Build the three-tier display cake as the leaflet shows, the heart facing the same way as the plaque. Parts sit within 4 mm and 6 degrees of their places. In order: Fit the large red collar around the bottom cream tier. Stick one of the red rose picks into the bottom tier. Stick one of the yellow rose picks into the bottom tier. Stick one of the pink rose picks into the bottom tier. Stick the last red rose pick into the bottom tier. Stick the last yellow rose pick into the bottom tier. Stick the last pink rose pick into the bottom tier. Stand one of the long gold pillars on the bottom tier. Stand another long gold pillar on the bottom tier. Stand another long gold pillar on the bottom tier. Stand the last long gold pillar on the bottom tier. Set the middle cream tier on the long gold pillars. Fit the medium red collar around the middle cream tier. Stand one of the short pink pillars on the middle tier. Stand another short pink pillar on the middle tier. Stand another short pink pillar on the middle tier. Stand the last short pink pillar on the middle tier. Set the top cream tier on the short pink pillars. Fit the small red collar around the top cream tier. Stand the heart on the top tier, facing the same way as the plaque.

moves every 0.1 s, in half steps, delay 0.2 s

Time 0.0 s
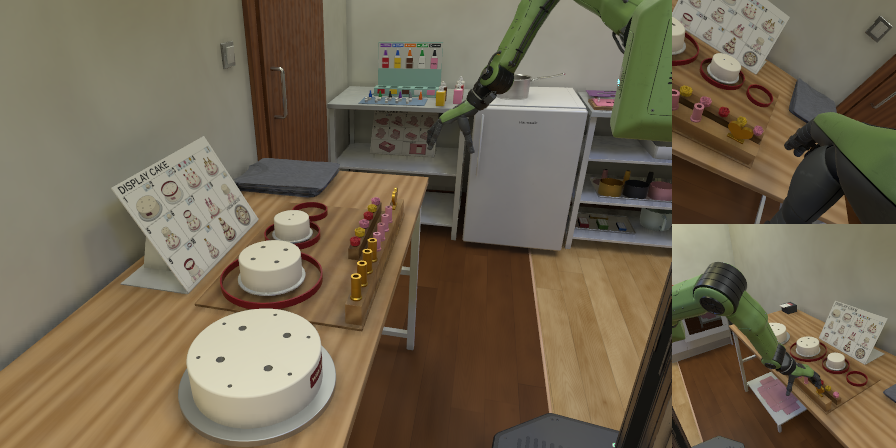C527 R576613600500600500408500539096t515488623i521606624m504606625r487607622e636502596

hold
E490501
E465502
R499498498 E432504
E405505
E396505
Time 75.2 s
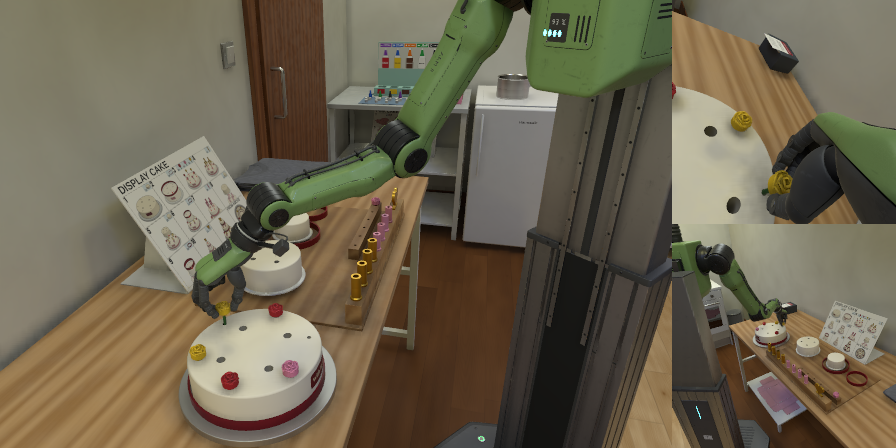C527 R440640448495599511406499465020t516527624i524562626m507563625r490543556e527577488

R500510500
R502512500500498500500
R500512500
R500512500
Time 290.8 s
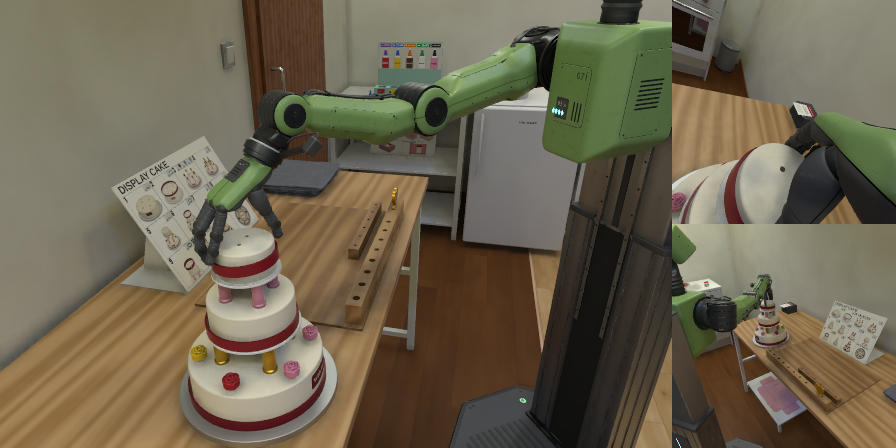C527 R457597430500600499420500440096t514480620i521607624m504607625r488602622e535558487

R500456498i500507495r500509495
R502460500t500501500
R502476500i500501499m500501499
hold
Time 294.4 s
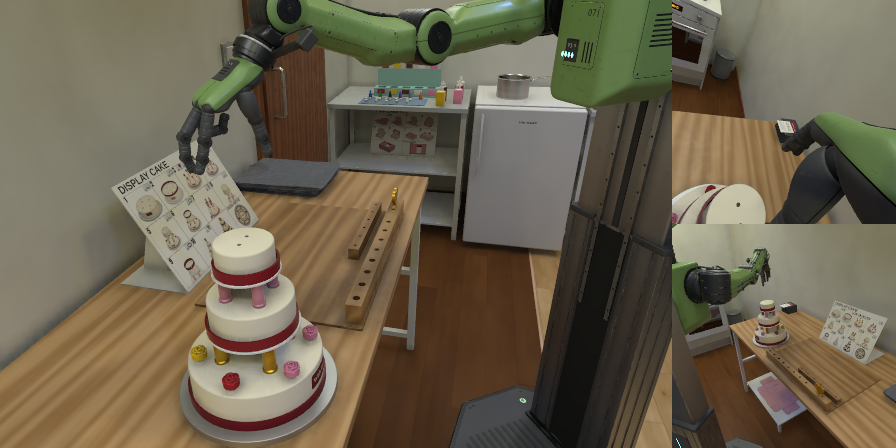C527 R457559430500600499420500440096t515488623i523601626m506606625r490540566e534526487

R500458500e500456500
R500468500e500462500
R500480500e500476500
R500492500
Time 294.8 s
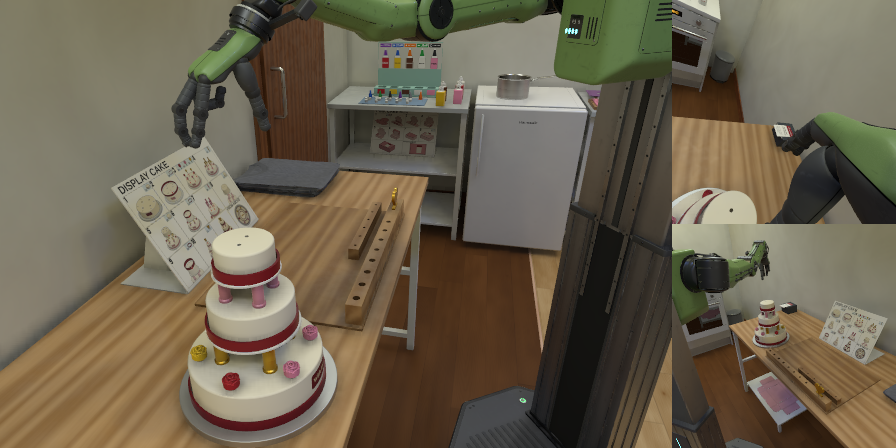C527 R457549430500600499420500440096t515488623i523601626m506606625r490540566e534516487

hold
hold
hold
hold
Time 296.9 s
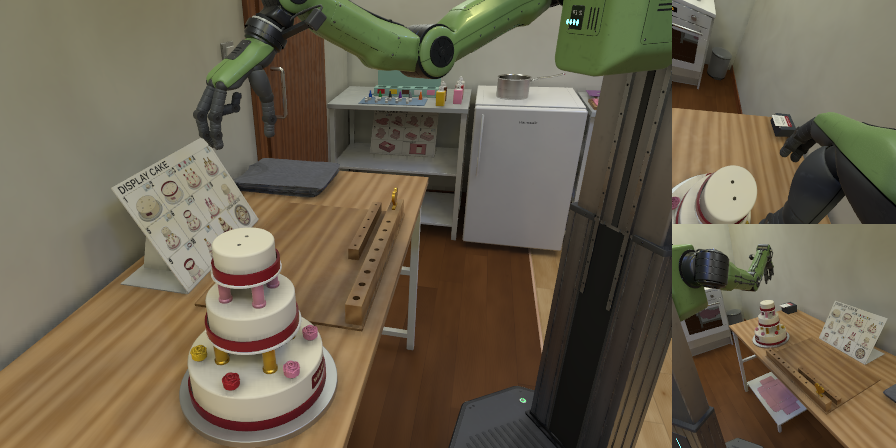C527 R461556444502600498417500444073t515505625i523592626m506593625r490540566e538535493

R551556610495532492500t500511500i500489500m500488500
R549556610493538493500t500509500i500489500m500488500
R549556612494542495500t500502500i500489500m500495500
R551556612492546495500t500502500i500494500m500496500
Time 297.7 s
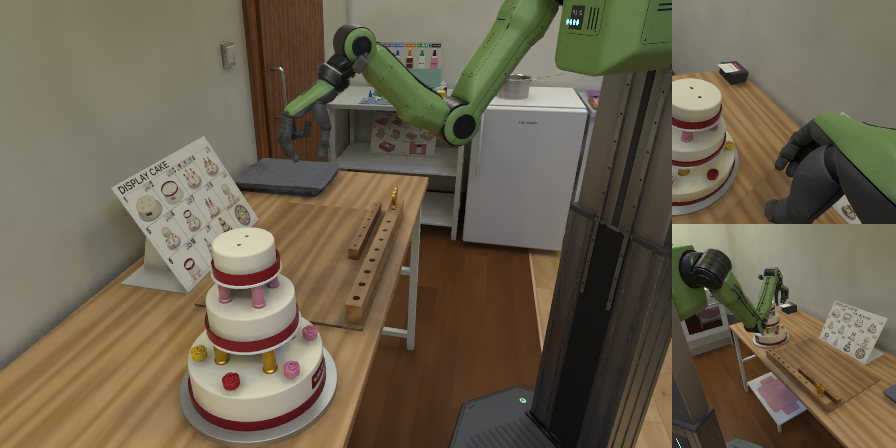C527 R483579489504599485400503493034t515522625i523570626m506571625r490540566e560574522

R553556610488558499500r500500501
R555556608488558501500
R557556608488556503500
R561556607490550505500
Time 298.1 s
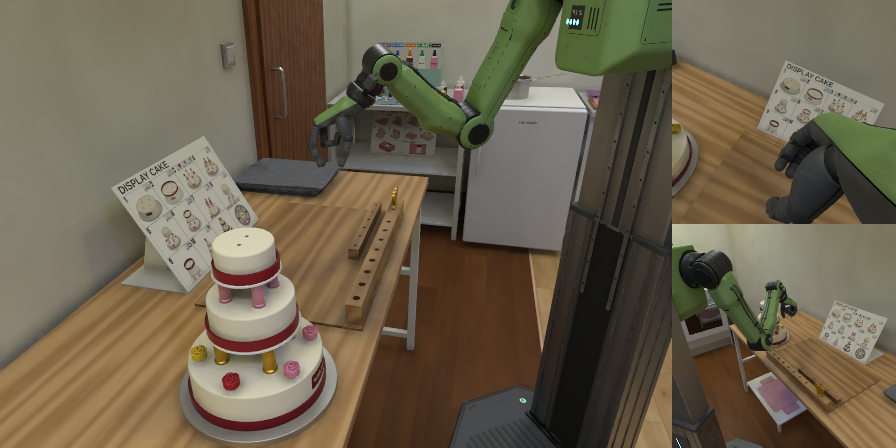C527 R494591512497597476406505535030t515524624i523569625m506569625r490540566e575581545

R563556603491544507500
R567558601493536509500
R567558601493524511500
R565560601495504510500
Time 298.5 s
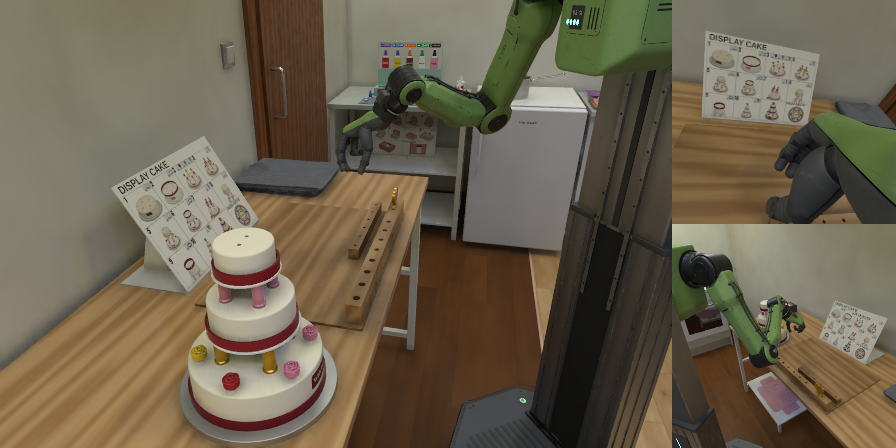C527 R506603535483595472425506566030t515524624i523569626m506569625r490540566e593578571

R559562602495484508500
R544562599492466503500
R528558594492452499500
R520556593494448495500
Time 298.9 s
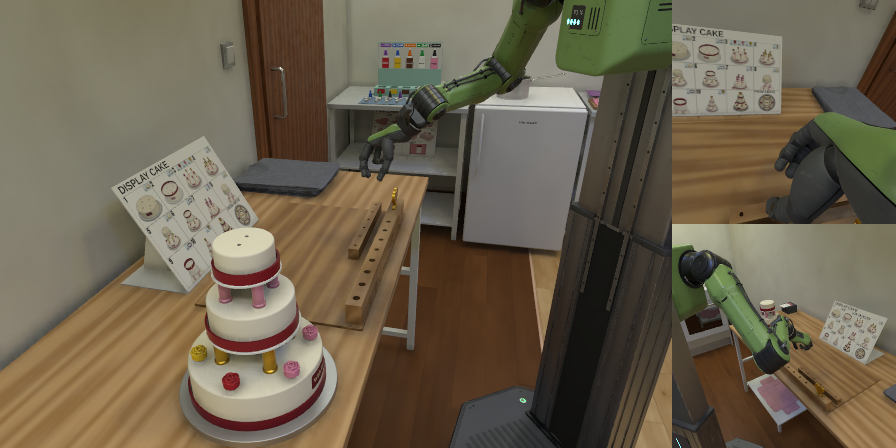C527 R519616556475592469428504569030t515524624i523569626m506569625r490540566e606556600

R524554598493450493500
R534546600496458494500
R542536591496470498500
R540528573498482500500
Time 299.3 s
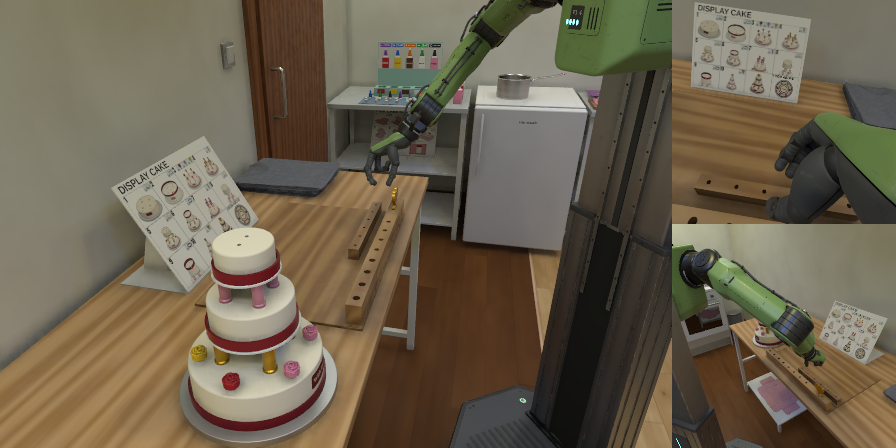C527 R525628577492590458408509539030t515524624i523569626m506569625r490540566e599533613

R534522553498490500500
R523514532500494500500
R509506513
R502500502500498500500
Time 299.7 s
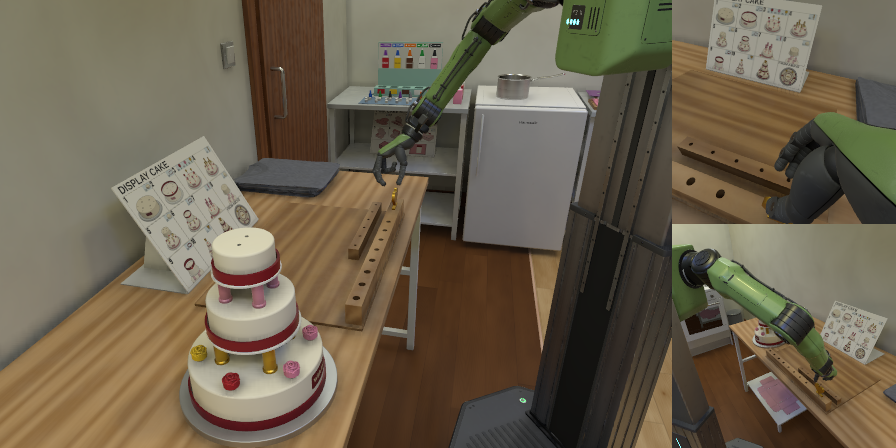C527 R534635593499589455403511523030t515524624i523569626m506569625r490540566e601532614

hold
hold
R502514498502504504500t500505500i500495500m500495500
R506530496505508508500
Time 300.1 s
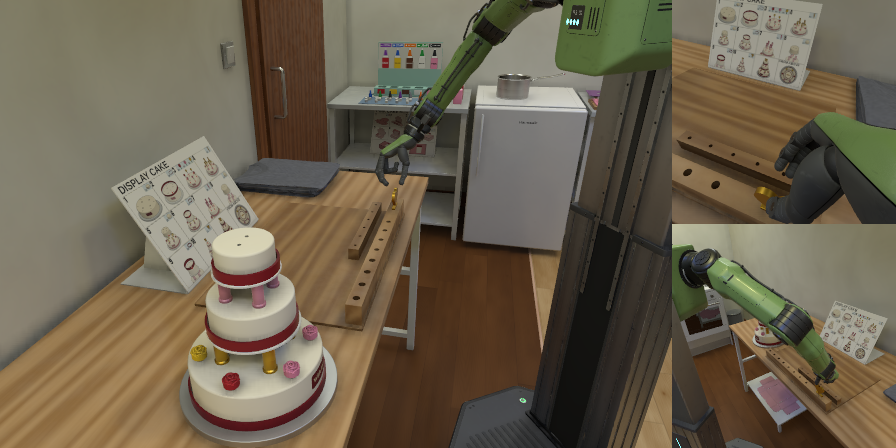C527 R535635595500589455403511522030t515524624i523569626m506569625r490540566e602532614

R508536495505508510500t500502500i500499500m500499500
R506536498503504510500t500506499i500497499m500497499r500500499
R504530498503504508500t500501500i500499500m500499500
R502524498502502506500t500504499i500496499m500497499
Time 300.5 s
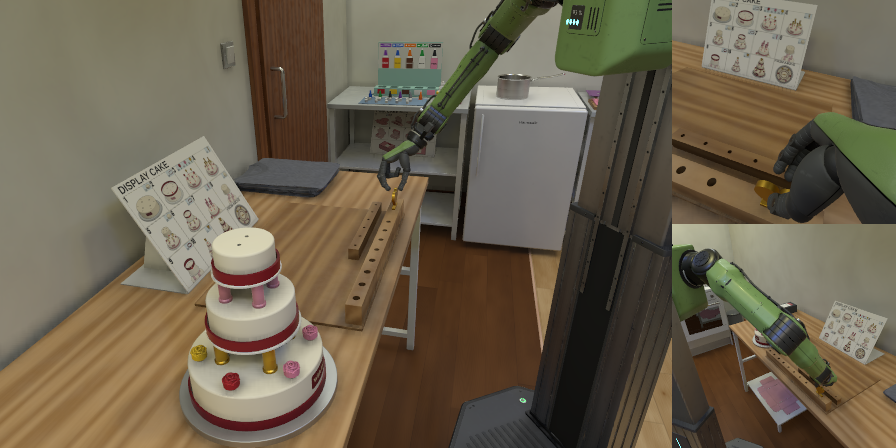C527 R536640595494590458404506526022t515529624i523565626m506565625r490540566e607539611

R500514500t501509498i500494499m500495499r500500497
Rt500499500i501500500m500500501r500500501
R500500500i500502501m500501501r500500501
hold
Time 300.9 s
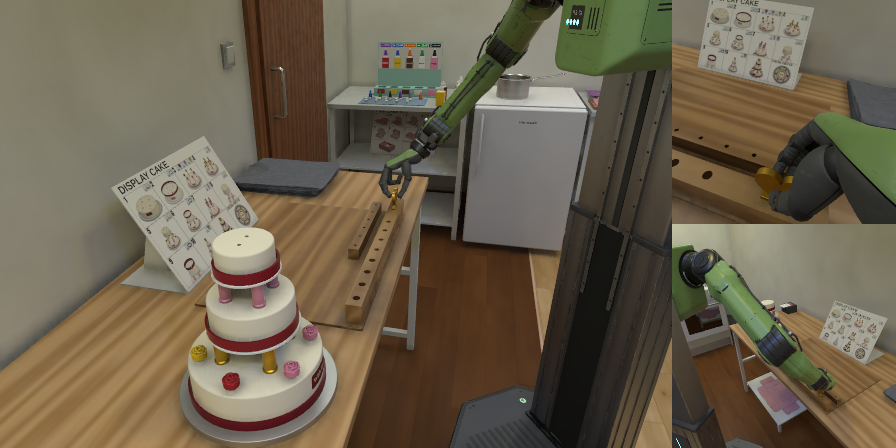C527 R536646595489591459404501527014t516533623i523561625m506562624r490541565e611546607

Rm500501500
hold
R498500498
R496500496500502500500
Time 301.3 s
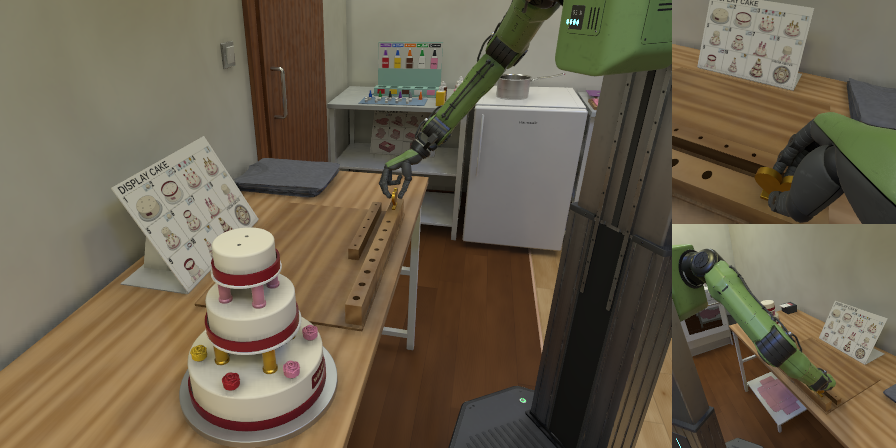C527 R536646595489591459404501527018t515530624i523563626m506563625r490540566e611546607

R494500497
hold
hold
hold
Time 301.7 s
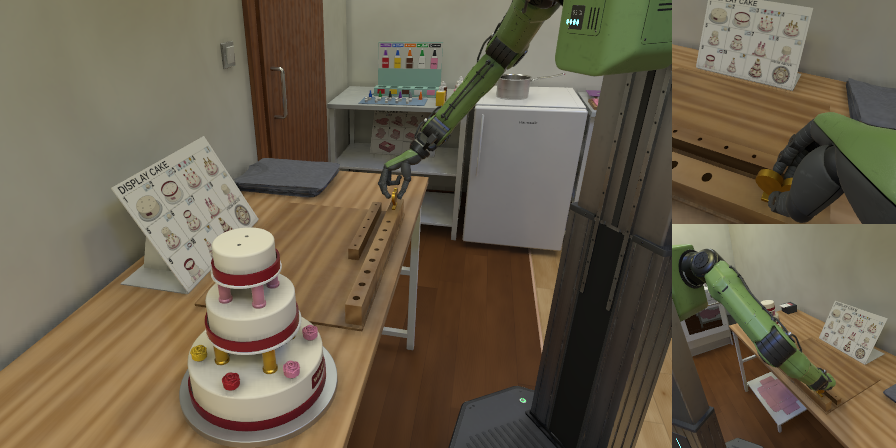C527 R536646594489591459404501528018t515530624i523563626m506564625r490540566e610546607

hold
Rt500504501i500494500m500495500
hold
Rt500505500i500494500m500494500
Rt500506500i500494500m500494500
Rt500506500i500494500m500494500
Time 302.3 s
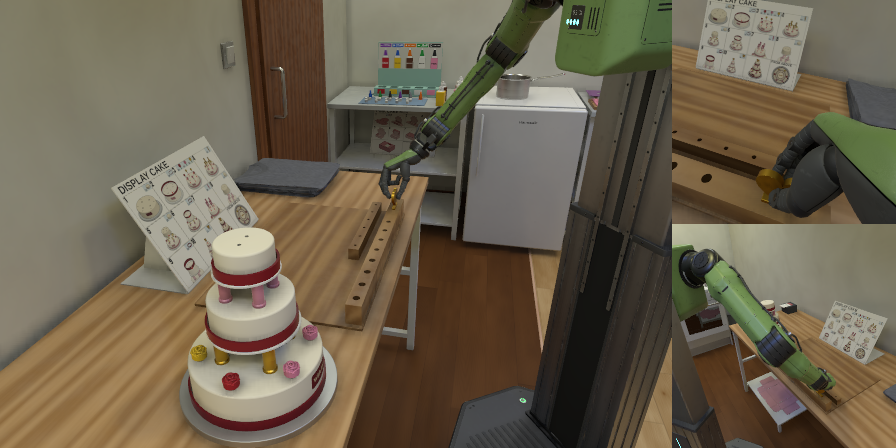C527 R536646594489591459404501528011t515533625i523558626m506559626r490540566e610546607

Rt500501500m500494500
Rt500505498i500497499m500498499
R500500498t501513495i499495497m499496497r500500498
Rt502520493i498493497m499494496r500500497
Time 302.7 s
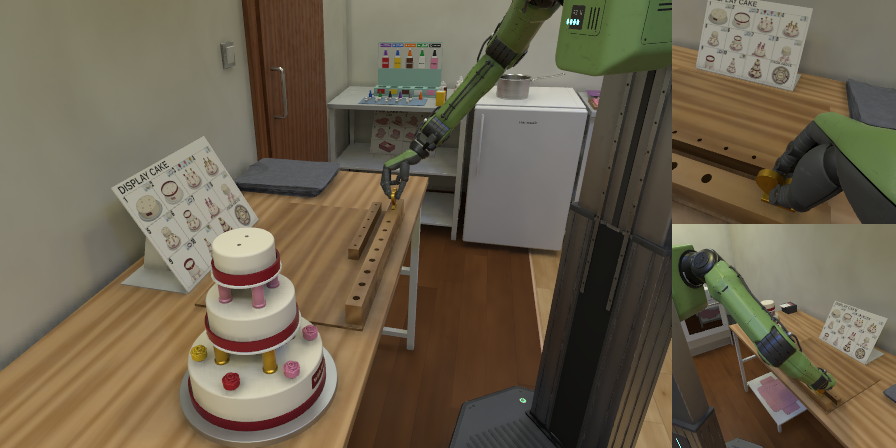C527 R536645594489591459404501528005t515534626i524554626m507554626r490540566e610546607

Rt502520493i498492497m499492496
Ri498490496r500500497
Rm500492496r500500497
hold
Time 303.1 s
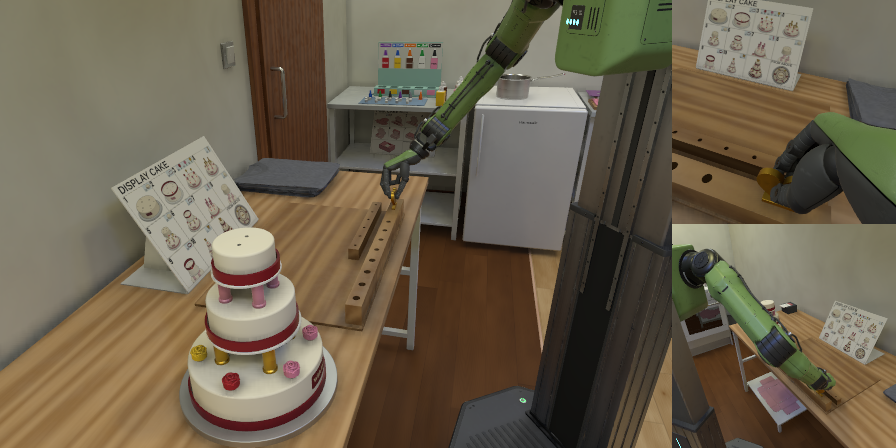C527 R535646594489591459404501528003t515537624i524555626m506555626r490541563e610546607

Rt502518493r500500497
hold
hold
R496466500500480500500r500501498
R488434495500460500500
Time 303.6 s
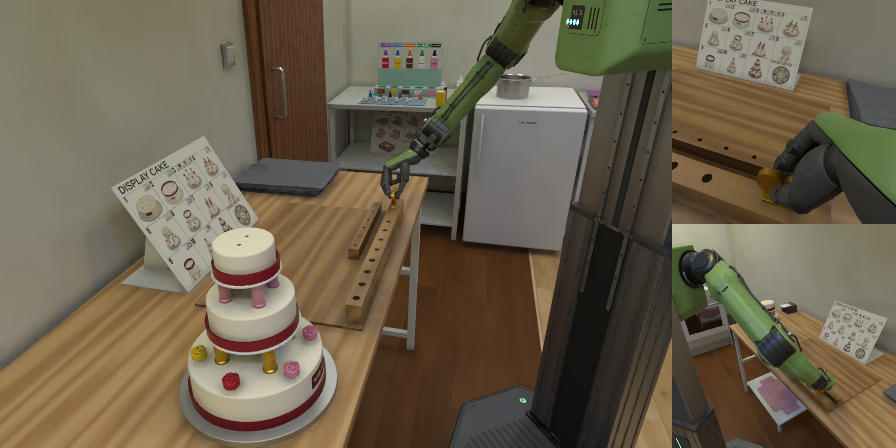C527 R536646594489591459404501528003t515537624i525554626m507555625r490541559e610546607

R462420477500462498500
R434424459500478498500i497490496r500501499
R415434443502502498500
R412442433502526500500
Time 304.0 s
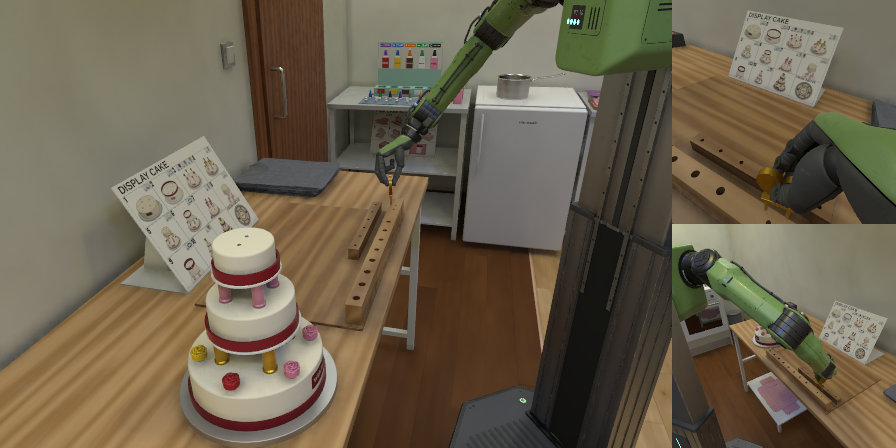C527 R530633591498591458400501507003t516537624i525554626m507555625r490542557e602535613

R420448434500546504500
R437448441501560508500
R454452454501566510500
R465454465501568510500
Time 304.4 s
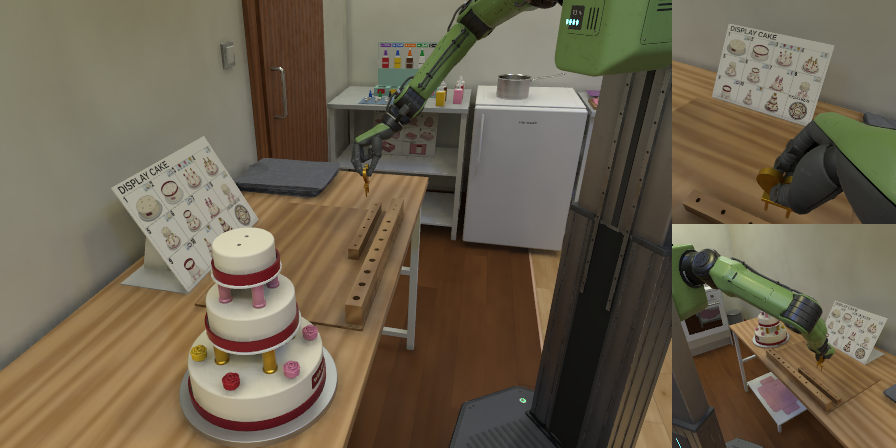C527 R512620578488591461404500529003t516537624i524554626m507555625r490542556e591528614

R465454471501568510500
R456452472501566508500
R435448465500560502500
R416440461498552496500
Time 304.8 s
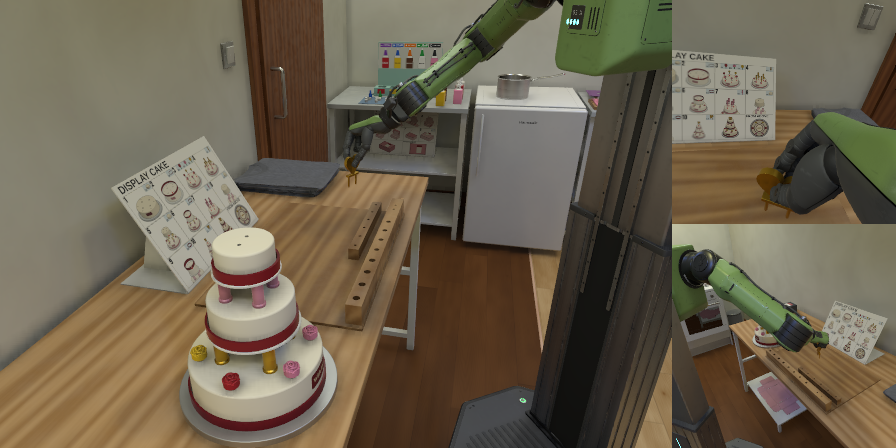C527 R504610571464589473430494571003t516537624i524554626m507555625r490542556e595542609

R402436458495534492500
R394434457495516492500
R394436457498498494500
R398434454500488496500
